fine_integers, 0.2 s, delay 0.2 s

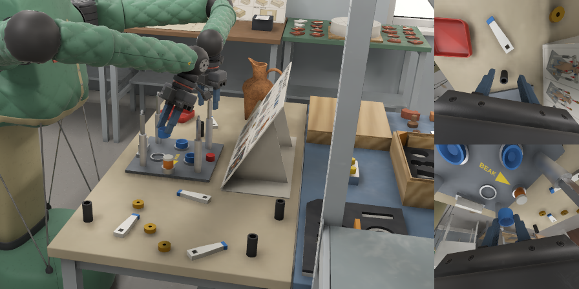R 627 -250 130, -27 -40 -88, 83 -56 0, 31. L 660 48 104, 0 0 -100, 95 -33 0, 49. Camera 1192 -1593 752, -26 87 -42, 95 30 3
62706,-24980,12983,25069,13250,-6369,3082,66020,4844,10432,25572,18228,-18,4926

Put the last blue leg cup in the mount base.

59523,-22314,7298,25839,12244,-6618,2895,66014,4830,10408,25575,18239,-14,4926
